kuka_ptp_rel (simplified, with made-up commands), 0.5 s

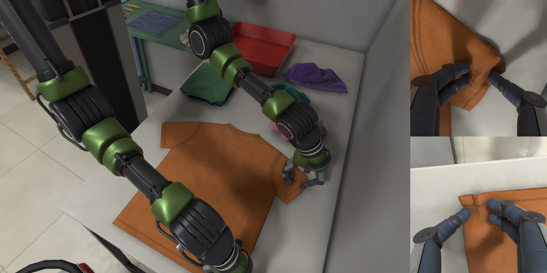R joints 4 17 71 12 -50 161, 638 -240 18, 0 0 -100, -98 -19 0, 24, tips 0 -20 146, 12 20 146, -12 21 146. L joints -14 24 60 -21 -49 -146, 662 105 18, 0 0 -100, 98 18 0, 26, tips 0 22 145, 12 -21 146, -12 -21 146. Torso joints 696. Base. Camera 675 -367 659, -41 51 -76, 78 62 0

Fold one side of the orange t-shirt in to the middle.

R: PTP_REL {A1 0.10, A2 -0.93, A3 1.30, A4 0.02, A5 -0.37, A6 -0.03}
R: GRIP(7.9)
R: SET_thumb({thumb_x 0.0, thumb_y 7.1, thumb_z 0.0})
R: SET_index({index_x 0.0, index_y -5.5, index_z 0.3})
R: SET_middle({middle_x 0.0, middle_y -5.8, middle_z 0.1})
L: PTP_REL {A1 -0.20, A2 -0.86, A3 1.33, A4 0.00, A5 -0.49, A6 0.03}
L: GRIP(12.9)
L: SET_thumb({thumb_x 0.0, thumb_y -6.6, thumb_z -0.2})
L: SET_index({index_x 0.0, index_y 5.8, index_z -0.2})
L: SET_middle({middle_x 0.0, middle_y 5.8, middle_z -0.2})
